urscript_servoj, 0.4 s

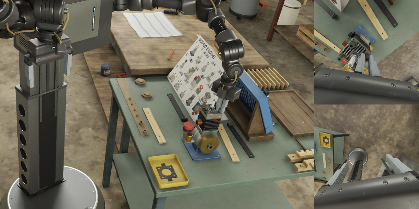R joints -29 147 45 97 -83 47 136, 477 -352 1391, 0 0 -100, 0 -100 0, 110. L joints 101 37 -126 71 -65 17 -140, 604 417 1048, 0 0 -100, 100 8 0, 12. Torso joints 887. Base. Camera 1392 -956 2086, -52 63 -57, 69 71 15
servoj([-0.4976, 2.5589, 0.7840, 1.6946, -1.4424, 0.8166, 2.3795]) # right
rq_move(0) # right
servoj([1.7621, 0.6490, -2.1933, 1.2353, -1.1358, 0.3034, -2.4508]) # left
rq_move(227) # left
set_torso([0.887])
set_base([0.000, 0.000, 0.0000])

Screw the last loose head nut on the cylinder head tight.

servoj([1.7628, 0.6474, -2.1975, 1.2344, -1.1326, 0.3059, -2.4748]) # left
rq_move(193) # left
set_base([0.000, 0.000, 0.0002])
